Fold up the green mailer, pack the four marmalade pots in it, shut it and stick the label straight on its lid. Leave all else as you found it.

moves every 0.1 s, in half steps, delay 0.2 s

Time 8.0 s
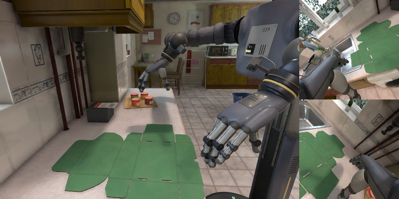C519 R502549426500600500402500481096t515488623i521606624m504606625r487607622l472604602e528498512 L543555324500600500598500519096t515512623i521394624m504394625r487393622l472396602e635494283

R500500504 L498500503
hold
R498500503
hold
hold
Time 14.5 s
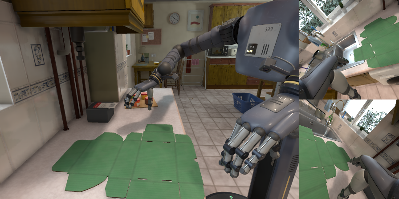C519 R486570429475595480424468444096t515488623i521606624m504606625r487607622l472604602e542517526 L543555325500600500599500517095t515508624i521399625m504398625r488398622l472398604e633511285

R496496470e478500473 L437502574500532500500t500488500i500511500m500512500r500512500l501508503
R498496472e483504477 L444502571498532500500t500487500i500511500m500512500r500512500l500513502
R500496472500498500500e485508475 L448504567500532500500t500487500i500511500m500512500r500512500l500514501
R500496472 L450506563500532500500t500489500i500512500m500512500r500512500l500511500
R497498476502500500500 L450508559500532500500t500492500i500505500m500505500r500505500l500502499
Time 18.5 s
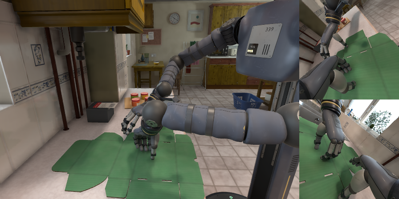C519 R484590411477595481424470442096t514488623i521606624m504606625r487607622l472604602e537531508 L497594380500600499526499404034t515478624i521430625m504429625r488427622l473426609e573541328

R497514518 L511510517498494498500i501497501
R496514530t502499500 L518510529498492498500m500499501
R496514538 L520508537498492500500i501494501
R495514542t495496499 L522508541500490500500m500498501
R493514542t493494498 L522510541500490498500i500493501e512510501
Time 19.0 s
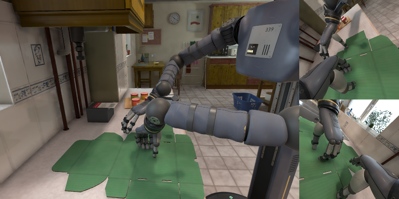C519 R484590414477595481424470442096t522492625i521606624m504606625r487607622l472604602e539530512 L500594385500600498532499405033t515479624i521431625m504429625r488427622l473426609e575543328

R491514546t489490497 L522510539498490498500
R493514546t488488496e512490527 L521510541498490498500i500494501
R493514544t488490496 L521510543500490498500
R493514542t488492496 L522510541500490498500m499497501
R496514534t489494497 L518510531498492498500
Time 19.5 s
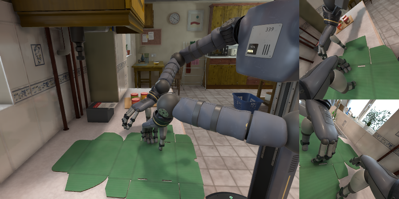C519 R483590424477595481424470443096t519487623i521606624m504606625r487607622l472604602e541527518 L505594395500600499541499409035t515478624i521429625m504429625r488427622l473426609e577546329

Rt490496497 L511510519i501495501
R497512512t491498498
hold
Rt494500499 L502510502m501498500
R498498508t496501500 L500496496498500498500i501496501
R498474508t496502500 L499470484500498500500
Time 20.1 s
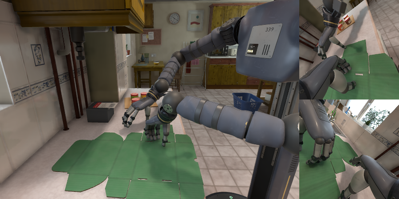C519 R483590427477595481424470443096t512483621i521606624m504606625r487607622l472604602e542526521 L507594399500600499544499410036t515478624i521427625m503428625r488427622l473426609e578547330

R502454506t498502501 L490454467504494502500i501500500m500501500
R513454509t505502502 L483462453508490506500i499504499
R531464514t507502502 L474478438510486509500i499504499m500502500
R545472521 L464486428510484509500
R558480532e530480540 L456488423510484507500
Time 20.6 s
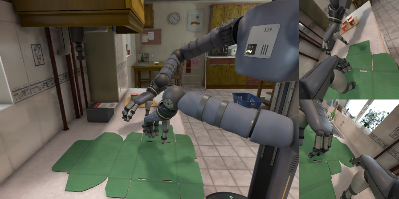C519 R485582429476595481424469442096t510487622i521606624m504606625r487607622l472604602e544521526 L504586392497600503549504413036t515478624i521426626m504427625r488427622l473426609e581545323

R570488540e539478546 L453490421510486507500
R560494534 L453494423511486509500
R529496516 L457498423511486511500
R506500502 L459502419509486509500
L453504413509484509500
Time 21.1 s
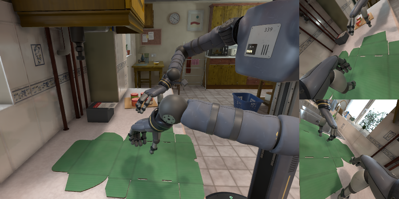C519 R500578438476595481424469442096t514487623i521606624m504606625r487607622l472604602e552517535 L492584371488599512560517422035t515478624i521428625m504428625r488427622l473426609e584543317

L451506413509486509500
L453508413509486509500
L457508417509486509500
L463510424509486509500
L471512442508486508500
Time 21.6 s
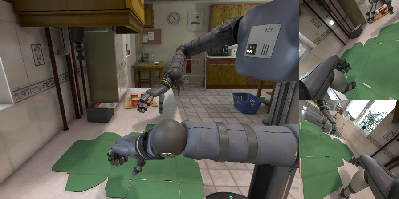C519 R500578437476595481424469442096t514487623i521606624m504606625r487607622l472604602e552517535 L479585347479596519568529433035t515478624i521428625m504428625r488427622l473426609e582541318

L482514463508486506500
L491516481506490504500
L498518494
L500524500
L502528502
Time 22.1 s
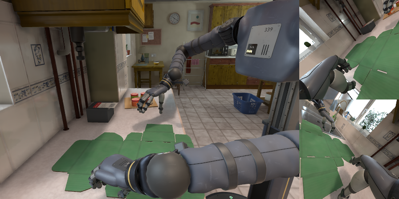C519 R500578437476595481424469442096t514487623i521606624m504606625r487607622l472604602e552517535 L473588336471593523573537443035t515478624i521428625m504428625r488427622l473426609e580542320

L502522502
hold
R500500500
L500508502t500503500
hold
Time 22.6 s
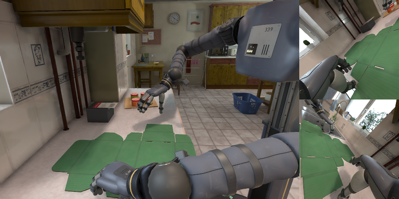C519 R500578437476595481424469442096t514487623i521606624m504606625r487607622l472604602e552517535 L473592336471593523573537443033t515476624i521428625m504428625r488427622l473426609e579543322

hold
Lt499504501
R498502500
Lt499505501
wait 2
R498500498 L513506509t500505501
L527506518t500506501
L535506522
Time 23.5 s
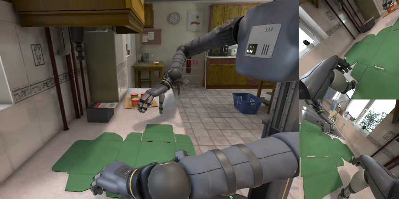C519 R500578438476595481424469442096t514487623i521606624m504606625r487607622l472604602e552517535 L474592337471593523573537443034t514477624i521428625m504428625r488427622l473426609e580543321

L537506520
L537506522e539512482
L537506522t503506501
L537508522t504506501
L537508522t505506502
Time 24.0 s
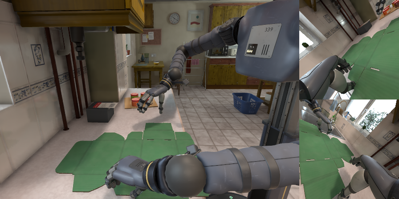C519 R500578437476595481424469442096t514487623i521606624m504606625r487607622l472604602e552517535 L483592342470593522573537443035t512478624i521428625m504428625r488427622l473426609e591547317

L539508524t507507502
L539508524t509507502
L541508524t511508501
L540508526502500498500t512508501
L538510528t512508501
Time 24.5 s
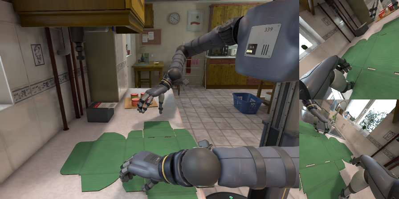C519 R500578437476595481424469442096t514487623i521606624m504606625r487607622l472604602e552517535 L491592347470593522573538443034t510477625i521428625m504428625r488427622l473426609e599549314

L538510528t512508501
L540510528
L538510528t513507500
L527510522
L515510513t513507500
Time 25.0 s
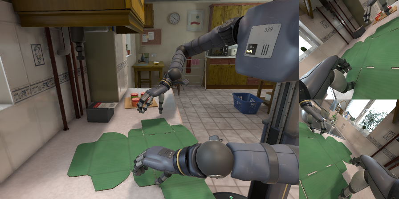C519 R500578437476595481424469442096t514487623i521606624m504606625r487607622l472604602e552517535 L499592352469593522573538443035t512478624i521428625m504428625r488427622l473426609e607550312

hold
Lt511507501
Rt501500500
Rt518511503i501507497m500503500r500501500
Rt548539497i502520490m500516497r499508497l499502499 Lt510506501
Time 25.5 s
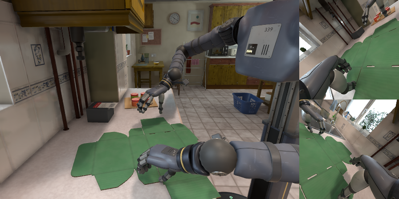C519 R500578437476595481424469442096t515487623i521606624m504606625r487607622l472604602e552517535 L500592353470593522573538443036t516479624i521428625m504428625r488427622l473426609e608550311

Rt559569479i504529482m500529491r498521491l496506496
Rt538587459i505531476m500537482r497526486l492512490
Rt496581454m500529481r496526482l491514488
Rm501515489r497516486l492513487
Rm501507493r498509491
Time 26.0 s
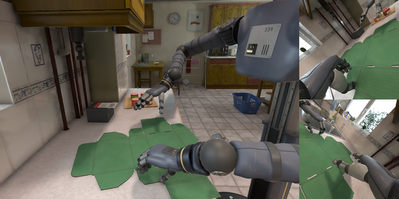C519 R500578437476595481424469442048t577580588i526639602m504646609r484634608l465614595e552517535 L500592353470593522573538443036t516479624i521428625m504428625r488427622l473426609e608550311

Rt490507497i500503497r499505495 Lt509506501
R506502504500498500500t495502500l499502497 L508506506
R535510520502488498500i500501498 L506482506500502496500
R568520534504478498500t499501500 L503458510496506494500t508505500
R584524539504472498500i500500499 L502456530491516491500t501501500
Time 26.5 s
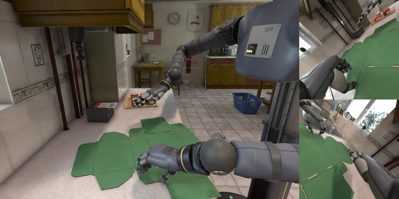C519 R503579439477595481426470439030t555604575i527643598m505653602r482645597l461620588e554516537 L500591353471593523573537442039t521482625i521428625m504428625r488427622l473426609e608550311

R586526533502472496500 L504476558487524487500t493496499
R583526525502472494500t501500500 L505492582485526483500t492495499
R581528517504472496500t499500500 L508496597483526483500t493496499
R580528505504472496500t500500499 L512498601483526485500t497498500
R584528495504474496500t500500499 L514502599483524487500
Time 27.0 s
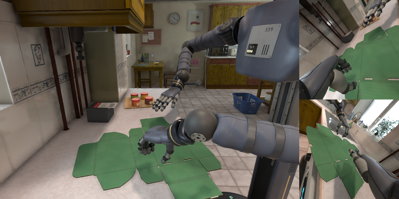C519 R526586447485597479444474421030t557603575i527643597m505653602r482645597l461620589e564510546 L502585370487598515563520425036t516479624i521428625m504428625r488427622l473426609e595547313

R587526487504478496500t499501500 L518510599483522489500
R589528481502480496500e502518496 L518520597485520489500
R587528479502480498500e498524492 L512524571487518491500
R583530479502482498500t501500500 L506526538490514493500
R572532476502484498500 L503528516494508496500
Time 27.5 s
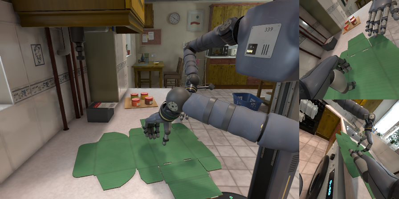C519 R550594443492598480462478410029t556604574i527643597m505653602r482645597l461620589e566514545 L507588395499600501547501412036t515479625i521428625m504428625r488427622l473426609e581547326

R562538470502488498500 L502528504
R549544457t497501500 L502530498
R540548442502498500500t496501500 L500532498
R528554428502500500500t497501500 L500528496500500500500
R519554423502500498500t501499500e484580429
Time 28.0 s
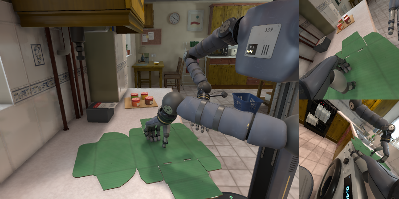C519 R566605433494598481470480407029t555604574i527643597m505653602r482645597l461620589e565529538 L507594397500600499544499410035t515479625i521430625m504430625r488427622l473426609e579548330

R507534448t502499500e487548451 Lt500499500i500498501m500498501
R499512482 Lt500498500
Lt499498500m500497501
Li500497501
Lm499497501
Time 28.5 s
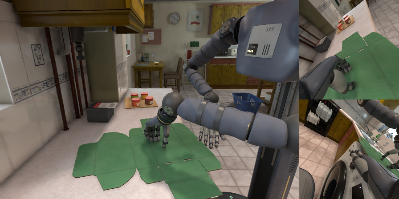C519 R569612422494598482470481406030t555604574i527643597m505653602r482645597l461620589e563540528 L507594397500600499544499410035t516479624i521430625m504430625r488427622l473426609e579548330

Lt499497500i500496501m499497501
R494500500 Lm499496501
R492500500 Lt499497500
Lt499497500
Li500496502m500497501
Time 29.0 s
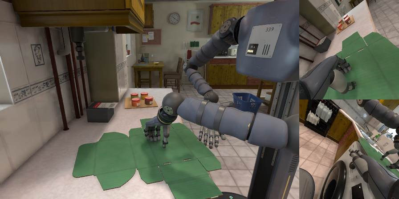C519 R569612422494598482470481407030t555604574i527643597m505653602r482645597l461620588e563540528 L507594397500600499544499410035t515479624i521429625m504428625r488427622l473426609e579548330

hold
Li500495502
R484500493 Lt499496500i500494501
R463500482 Lt499496499
R455500477 Li500493500
R467498484l500502497
